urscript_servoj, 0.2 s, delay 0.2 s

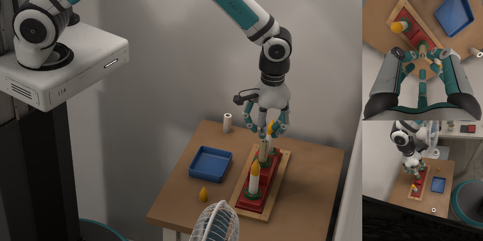R joints -28 42 91 0 47 -72, 580 279 188, 0 -1 -100, -17 98 -1, 38, tips 0 -27 146, 26 -9 146, 16 22 146, -16 22 146, -26 -8 146. Torso joints 766. Camera 1155 -908 1125, -48 66 -58, 80 59 2
servoj([-0.4920, 0.7356, 1.5846, -0.0048, 0.8243, -1.2498])
rq_move(194)
set_thumb([0.000, -0.027, 0.146])
set_index([0.026, -0.009, 0.146])
set_middle([0.016, 0.022, 0.146])
set_ring([-0.016, 0.022, 0.146])
set_little([-0.026, -0.008, 0.146])
set_torso([0.766])

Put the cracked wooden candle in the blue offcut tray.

servoj([-0.4930, 0.7443, 1.5857, -0.0026, 0.8101, -1.2509])
set_middle([0.016, 0.021, 0.146])
set_ring([-0.015, 0.021, 0.146])
set_little([-0.026, -0.009, 0.146])
